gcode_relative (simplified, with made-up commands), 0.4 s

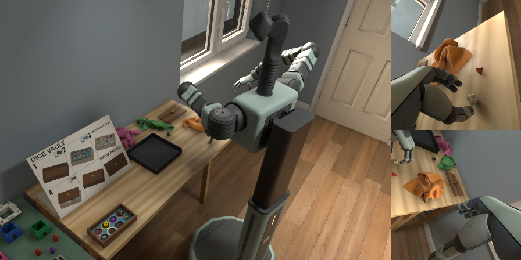R 438 -408 212, 0 2 -100, 73 68 2, 81, tips 13 -10 103, 18 89 104, 3 90 105, -11 90 102. L 385 -103 43, 0 1 -100, -83 56 0, 38, tips 13 -14 104, 20 -65 105, 5 -65 105, -8 -34 55. Base. Camera -529 970 1194, 55 -57 -62, -67 -73 8

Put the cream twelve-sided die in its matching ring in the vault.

T2 G91 G1 X-0.5 Y0.5 Z-4.6 A-0.3 B-0.3 C-0.5 S38.4
